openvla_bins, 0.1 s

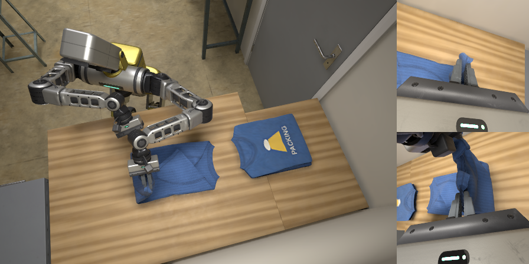R -245 57 1059, 35 83 44, -93 37 3, 7. L -197 211 997, 8 88 46, -97 17 -18, 8. Base. Camera 1223, 3 -38 -93

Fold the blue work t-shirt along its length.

124 129 127 128 129 130 18 122 130 127 128 129 130 18 128 128 131
